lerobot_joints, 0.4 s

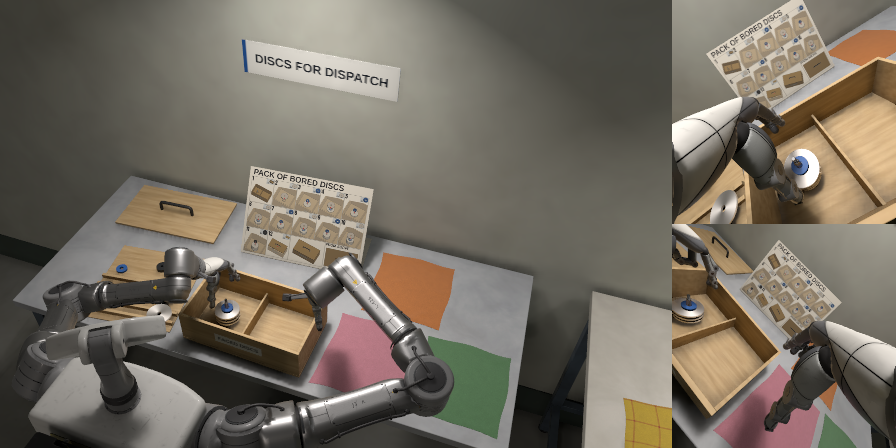R joints 68 74 -52 115 -107 70 -138, 576 -211 232, 0 0 -100, 95 30 0, 104, tips 9 -10 133, 25 112 135, 6 113 135, -11 113 131. L joints 48 43 -48 125 37 -88 73, 613 96 142, -2 -17 -99, -100 8 0, 99, tips 9 8 133, 25 -111 135, 6 -104 135, -11 -43 71. Torso joints 690. Base. Camera -433 -581 1539, 70 23 -68, 33 -95 2
{"right_j1.pos": 67.6, "right_j2.pos": 73.6, "right_j3.pos": -51.8, "right_j4.pos": 114.8, "right_j5.pos": -107.3, "right_j6.pos": 69.5, "right_j7.pos": -138.4, "right_grip.pos": 100, "right_thumb_x.pos": 8.8, "right_thumb_y.pos": -10.0, "right_thumb_z.pos": 133.1, "right_index_x.pos": 24.9, "right_index_y.pos": 112.2, "right_index_z.pos": 134.9, "right_middle_x.pos": 6.5, "right_middle_y.pos": 112.7, "right_middle_z.pos": 135.3, "right_ring_x.pos": -11.4, "right_ring_y.pos": 113.1, "right_ring_z.pos": 131.3, "left_j1.pos": 48.3, "left_j2.pos": 42.8, "left_j3.pos": -48.4, "left_j4.pos": 124.8, "left_j5.pos": 36.8, "left_j6.pos": -88.3, "left_j7.pos": 73.2, "left_grip.pos": 96, "left_thumb_x.pos": 9.1, "left_thumb_y.pos": 8.0, "left_thumb_z.pos": 133.2, "left_index_x.pos": 24.5, "left_index_y.pos": -110.7, "left_index_z.pos": 135.4, "left_middle_x.pos": 6.4, "left_middle_y.pos": -104.4, "left_middle_z.pos": 134.9, "left_ring_x.pos": -10.7, "left_ring_y.pos": -43.4, "left_ring_z.pos": 71.0, "t1.pos": 690.1, "forward.pos": 0.0, "left.pos": 0.0, "turn_left.pos": 0.0}

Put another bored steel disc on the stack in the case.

{"right_j1.pos": 67.6, "right_j2.pos": 73.6, "right_j3.pos": -51.8, "right_j4.pos": 114.8, "right_j5.pos": -107.3, "right_j6.pos": 69.5, "right_j7.pos": -138.4, "right_grip.pos": 100, "right_thumb_x.pos": 8.8, "right_thumb_y.pos": -9.9, "right_thumb_z.pos": 133.1, "right_index_x.pos": 24.9, "right_index_y.pos": 112.2, "right_index_z.pos": 134.9, "right_middle_x.pos": 6.5, "right_middle_y.pos": 112.7, "right_middle_z.pos": 135.4, "right_ring_x.pos": -11.4, "right_ring_y.pos": 113.0, "right_ring_z.pos": 131.4, "left_j1.pos": 48.1, "left_j2.pos": 43.2, "left_j3.pos": -48.1, "left_j4.pos": 125.0, "left_j5.pos": 37.0, "left_j6.pos": -88.2, "left_j7.pos": 73.0, "left_grip.pos": 96, "left_thumb_x.pos": 9.9, "left_thumb_y.pos": 3.5, "left_thumb_z.pos": 133.8, "left_index_x.pos": 25.6, "left_index_y.pos": -109.6, "left_index_z.pos": 135.8, "left_middle_x.pos": 6.9, "left_middle_y.pos": -106.3, "left_middle_z.pos": 135.5, "left_ring_x.pos": -10.7, "left_ring_y.pos": -43.4, "left_ring_z.pos": 71.1, "t1.pos": 690.1, "forward.pos": -0.1, "left.pos": 0.1, "turn_left.pos": 0.0}
